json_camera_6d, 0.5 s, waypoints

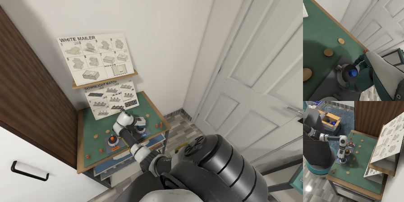R -89 207 812, 0 74 67, 84 -36 41, 35, tips 15 12 124, 15 79 125, 7 44 63, -10 42 57, -22 41 51. Base. Head -43 42. Camera 753, 0 -74 -67
{"arm": {"position": [-0.089, 0.207, 0.812], "rotation": [-0.542, -0.564, 0.622, 0.840, -0.361, 0.405], "gripper": 0.035, "thumb": [0.015, 0.012, 0.124], "index": [0.015, 0.079, 0.125], "middle": [0.007, 0.044, 0.063], "ring": [-0.010, 0.042, 0.057], "little": [-0.022, 0.041, 0.051]}, "base": [0.000, 0.000, 0.000], "head": [-0.749, 0.732]}

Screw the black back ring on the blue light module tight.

{"arm": {"position": [-0.088, 0.208, 0.813], "rotation": [-0.074, -0.663, 0.745, 0.997, -0.052, 0.052], "gripper": 0.020, "thumb": [0.016, 0.028, 0.123], "index": [0.016, 0.065, 0.123], "middle": [0.007, 0.044, 0.063], "ring": [-0.010, 0.042, 0.056], "little": [-0.022, 0.042, 0.050]}, "base": [0.000, 0.000, -0.001], "head": [-0.748, 0.732]}
